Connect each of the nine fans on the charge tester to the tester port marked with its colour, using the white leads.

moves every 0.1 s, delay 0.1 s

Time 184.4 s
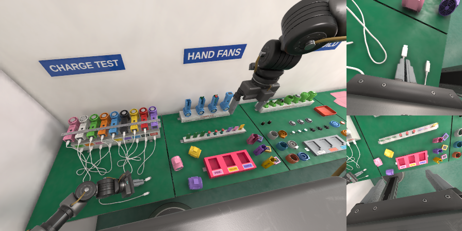C549 R571592337500600500598500520110e619498304 L455706296563572529542500409017e388633223

hold
hold
L500498500
L500495500
L500489500
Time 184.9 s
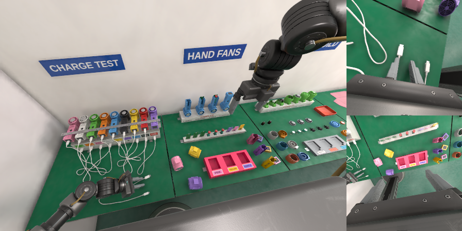C549 R571592337500600500598500520110e619498304 L455705296563572529542500409027e388632223

L501481500
L504475502500499501500
L509470505500498501500
L514477507500498501500
L517491510500497501500
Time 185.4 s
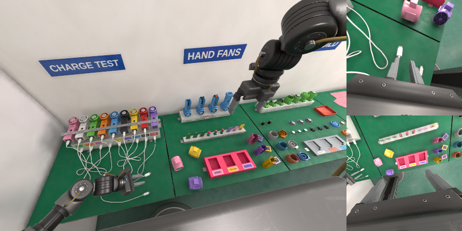C549 R571592337500600500598500520110e619498304 L458694298561573531544500410027e386631223

L515504508
L509508505
L503507502
L500504500
hold
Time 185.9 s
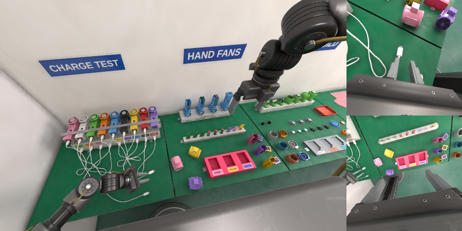C549 R571592337500600500598500520110e619498304 L462696300560573532546500411027e390633225

hold
hold
hold
L500496500
L501491501499499501500
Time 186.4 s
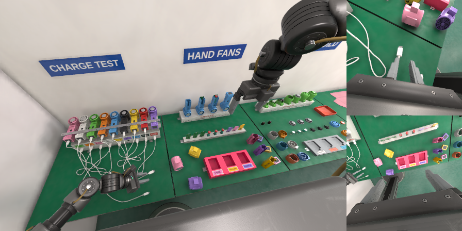C549 R571592337500600500598500520110e619498304 L462695300560573532546500411027e390633225

L502487505497498505500
L504487509495497509500
L506491514492496513500
L508497517490494516500
L507504517491495516500
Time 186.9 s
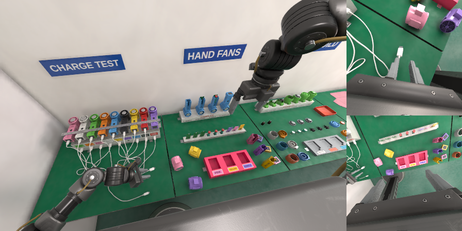C549 R571591337500600500598500520110e619498304 L465691306544586527552500415027e394634238

L506508514492496514500
L504508509494497509500
L502506504497499504500
L500504501
L499502500500500501500
